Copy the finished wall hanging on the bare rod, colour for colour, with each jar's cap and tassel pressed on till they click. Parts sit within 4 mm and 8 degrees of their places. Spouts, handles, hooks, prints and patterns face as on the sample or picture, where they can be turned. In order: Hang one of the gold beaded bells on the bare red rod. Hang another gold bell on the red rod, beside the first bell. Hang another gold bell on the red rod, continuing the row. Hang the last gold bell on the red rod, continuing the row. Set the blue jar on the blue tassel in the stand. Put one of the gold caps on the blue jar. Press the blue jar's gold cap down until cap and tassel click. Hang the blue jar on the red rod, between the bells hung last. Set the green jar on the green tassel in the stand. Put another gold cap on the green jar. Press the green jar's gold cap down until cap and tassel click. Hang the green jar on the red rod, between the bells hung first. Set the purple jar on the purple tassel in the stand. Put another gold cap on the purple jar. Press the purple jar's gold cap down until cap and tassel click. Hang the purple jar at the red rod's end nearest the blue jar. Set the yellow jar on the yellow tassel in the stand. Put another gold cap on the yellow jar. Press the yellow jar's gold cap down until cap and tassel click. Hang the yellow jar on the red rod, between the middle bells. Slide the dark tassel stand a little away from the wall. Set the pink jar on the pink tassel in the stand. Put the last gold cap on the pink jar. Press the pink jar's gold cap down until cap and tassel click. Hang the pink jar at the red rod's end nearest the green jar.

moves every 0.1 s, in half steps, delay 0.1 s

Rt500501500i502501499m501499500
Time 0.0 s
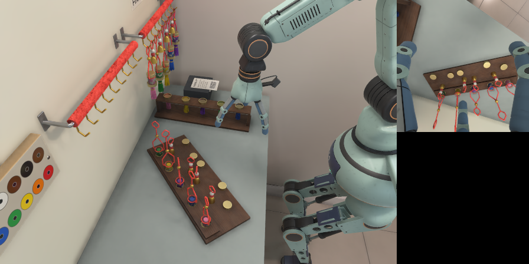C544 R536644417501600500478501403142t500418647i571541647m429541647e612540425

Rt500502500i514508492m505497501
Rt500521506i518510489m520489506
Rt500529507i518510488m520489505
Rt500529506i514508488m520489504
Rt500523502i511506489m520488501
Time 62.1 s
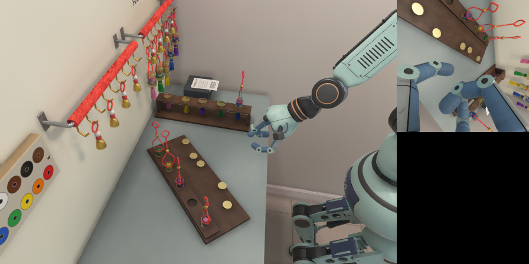C544 R539649396435575511460454579032t500477637i482489596m476514647e634534393

R487578430502502487500
R487578430500502488500
R486574432500502488500
R488572436500502488500
R491554450500502491500
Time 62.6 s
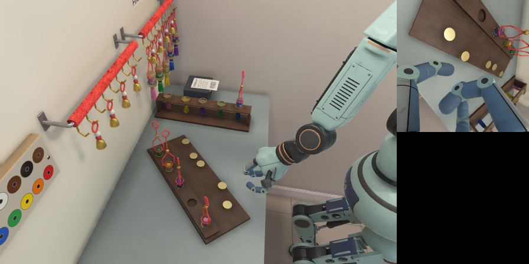C544 R535671377445582514456457579032t500477637i482489596m476514647e607543385

R493536467
R496518484499500498500
R500506496
hold
hold
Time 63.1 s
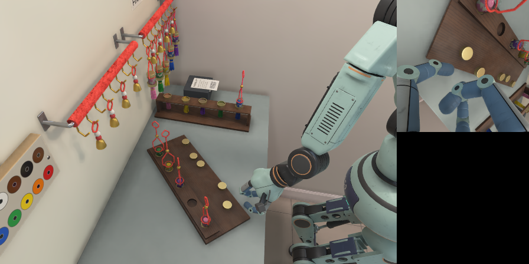C544 R534680369449585515455459579032t500477637i482489596m476514647e598549379

R487510500502500499500
R470520500503502501500
R458528498505504502500
R453532498
R462530498503502501500
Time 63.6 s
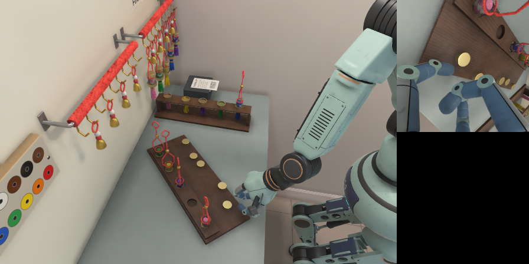C544 R529684369449584518457457579032t500477637i482489596m476514647e593553377

R475522500
R488510500
R497502499
hold
hold
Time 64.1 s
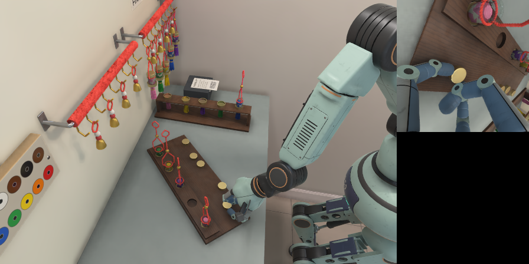C544 R523689369449584519457456579032t500477637i482489596m476514647e587558376

Rt500505500m504498501
hold
hold
Rt500502499m504497500
Rm504496500
hold
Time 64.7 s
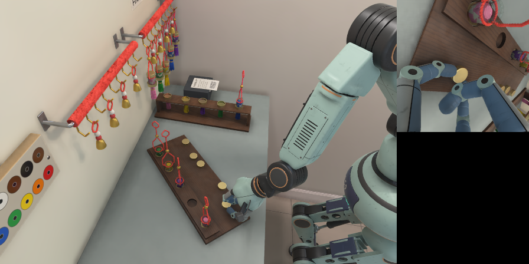C544 R523689369449584519457456579027t500481637i482489596m478513648e587558376

hold
Rt500501499
Rm503496499
Rt500500499
Rt500501499
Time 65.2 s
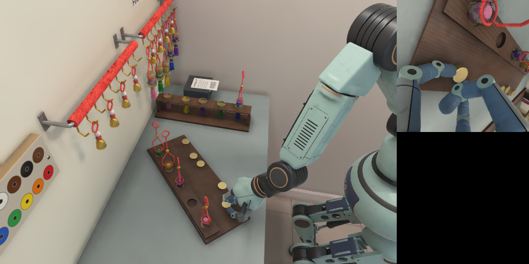C544 R523689369449584519457456579027t500481637i482489596m480513649e588558376

hold
Rt500503498
Rt500504498
R500488500t500505498
R499474503t500506498
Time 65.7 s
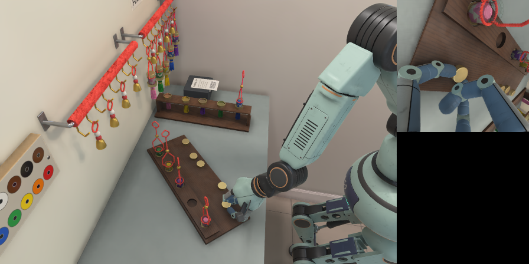C544 R523689369449584519457456579026t500481636i482489596m480513649e587558376

R504458511t500505497
R509450525501500502500
R516458550500500504500t500503498
R522468574499500507500t500502498
R529474591499500507500t500500499
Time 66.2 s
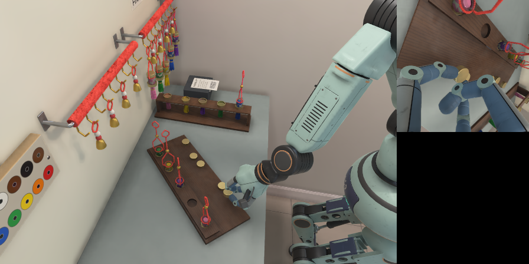C544 R525679375448583519458455579026t500484635i482489596m479514649e596550381

R533478598500500509500
R532480601500500509500
R531482599500500509500
R531482599500500509500
R531480599500500509500
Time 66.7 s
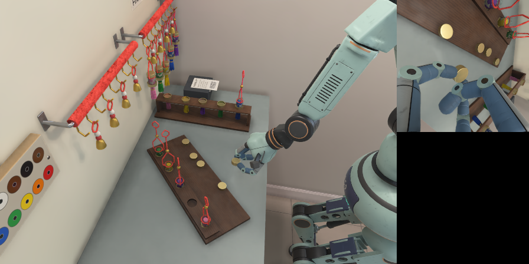C544 R533672401441579518461453579026t500482635i482489596m479513649e606544393

R532480596500500509500
R533480598500500509500
R531480599500500509500
R531482599500500509500
R532482596500500509500
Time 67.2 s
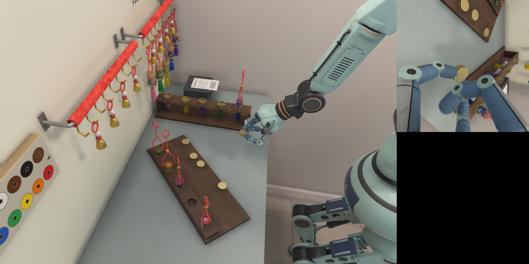C544 R542667428434573517466451580026t500482635i482489596m479513649e614541402

R533480598499500507500
R533480598499500507500
R531480599502500508500
R530480597502500508500
R526482586500500509500
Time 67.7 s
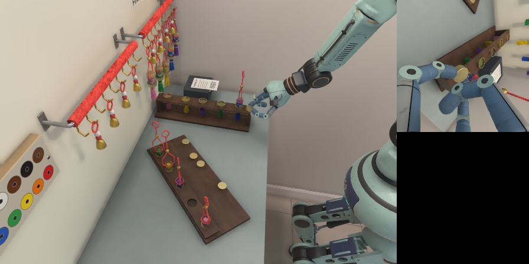C544 R550661455428568516470449580026t500482635i482489596m479513649e617541411

R521486564
R512492539501502502500
R506496519501502502500
hold
hold
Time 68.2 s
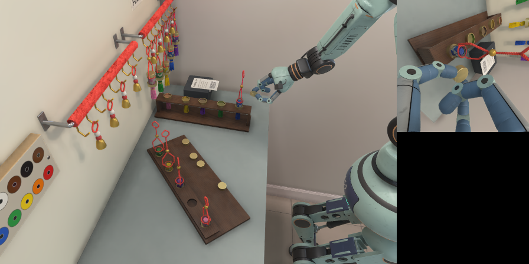C544 R555658470425565516472448581026t500482635i482489596m479513649e619543418

hold
R485502497503502501500
R468506495506504503500
R458508493509504504500
R453510494510504506500
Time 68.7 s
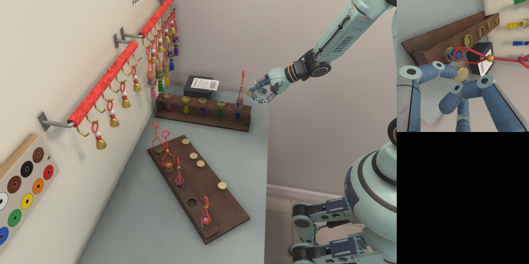C544 R551659470425563520475445579026t500482635i482489596m479513649e617543418

R462510493507504505500
R475512496506504503500
R485512497
R493510499
hold
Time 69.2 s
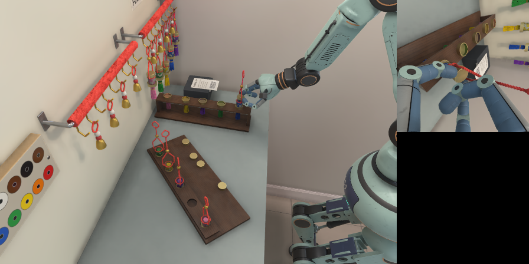C544 R543662469424559526479439577026t500482635i482489596m479513649e611546419

R500502500
hold
hold
Rt500492503m495502500
Rt500493502m496501499
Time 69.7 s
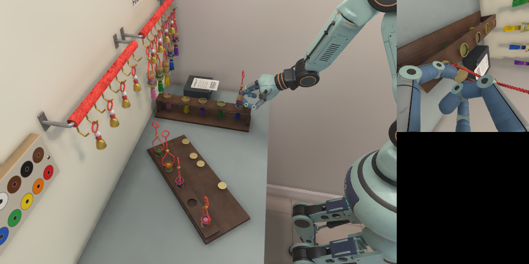C544 R543662469424559526479439577026t500482635i482489596m479513649e611547420

Rt500494501
Rt500495501m496502499
Rt500497501m497502499
Rt500499501m498501499
Rm500500499
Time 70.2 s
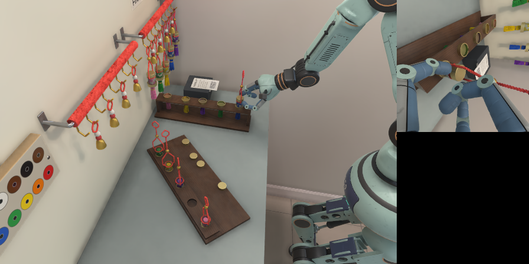C544 R543662469424559526479439577036t500473637i482489596m474515647e611547420

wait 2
R514498501t500499502
R524496503498498501500
R520496503494498501500
R509498504492498502500
R501498506487494505500
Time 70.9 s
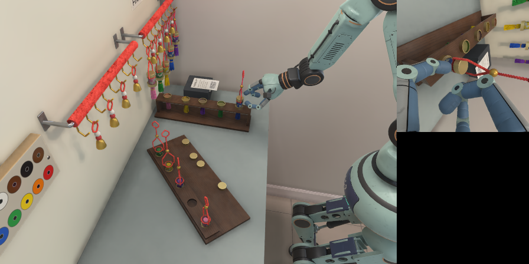C544 R546662469423559524478441578036t500472639i482489596m474515647e612546420

R499498510479490507500
R498498513473488508500
R499498514469488510500
R499500514467486511500
R497500515466486512500
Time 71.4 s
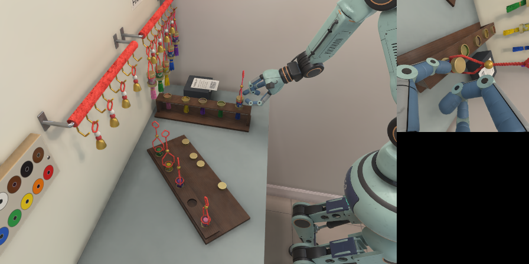C544 R546661471418557505475457587036t500472640i482489596m474515647e613549428

R497500515466486512500
R499500514467486511500
R499498514467486511500
R498498513469488510500
R497500511475490509500
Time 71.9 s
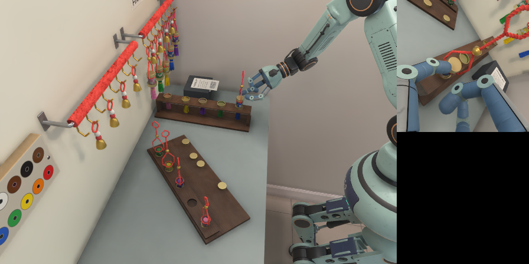C544 R545660474414545477466483593036t500472640i482489596m474515647e612559443

R495502507483492507500
R484502504491496505500
R472502504495498503500
R471504502
R478510501
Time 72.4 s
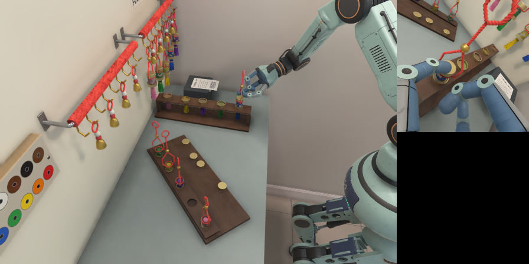C544 R542660476413536465461495592036t500472640i482489596m474515647e610566449

R487514500
R494516497
R495518496
R493524495t500501497
R494526497t500498498
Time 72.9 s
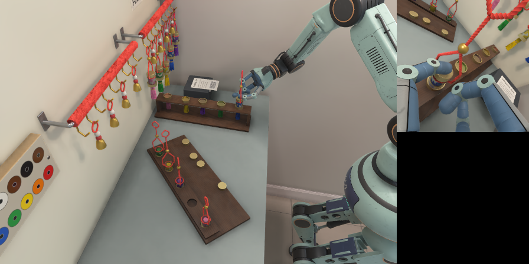C544 R538663476413535465461496592035t500474638i482489596m474515647e608569450

R495530498t500496498
Rt500497497
hold
Rt500498501
R502526504t500499504
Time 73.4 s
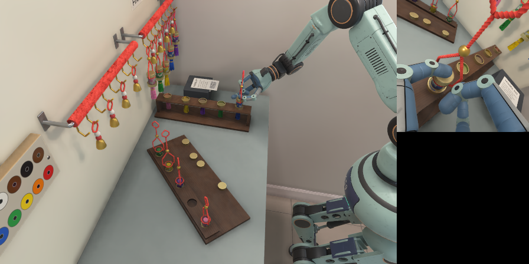C544 R537664475413535464461497592035t500474630i482489596m474515647e607570451

R502524504t500500507
R502512504t500501509
R499500503t500501510
R499490503t500499509
R505482502t500496506
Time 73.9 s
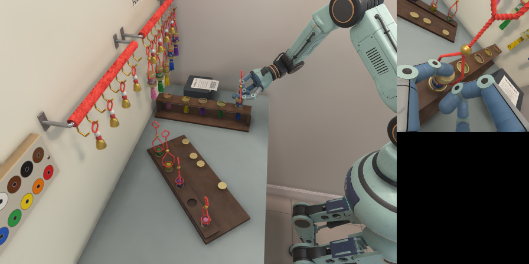C544 R538663475414536465461497592033t500477637i482489596m474515647e607569450

R526484502t500493501
R542492502t500495499
R542498502504500503500t500498498
R535500501508502502500
R521502500511502503500t500501499
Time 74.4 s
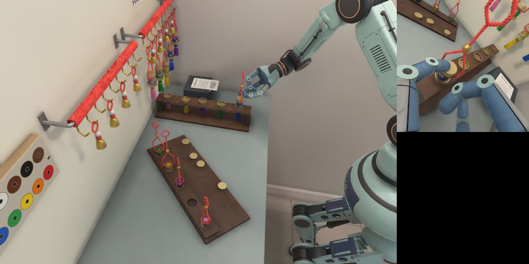C544 R545660476413536466462494592037t500470641i482489596m474515647e611566449

R512504498514502504500
R509508495523502505500
R511510492532502508500
R515508490533504510500
R516510491534504509500
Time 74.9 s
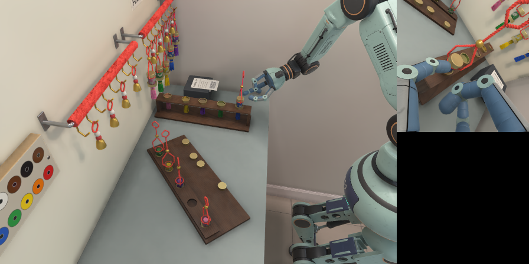C544 R549661475411537475464475590037t500471641i482489596m474515647e613563448

R517510493534504509500
R515510494533504510500
R511508494524504507500
R507506496516502505500
hold
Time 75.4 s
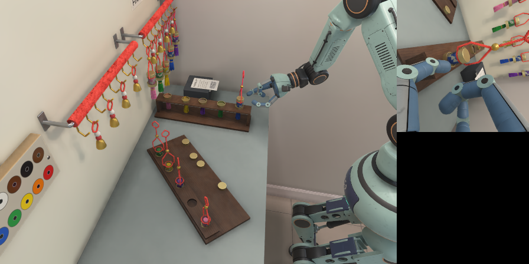C544 R553664473407534489471447580037t500471641i482489596m474515647e614562447

hold
hold
R485506494t500500499
R469512489
R457516484
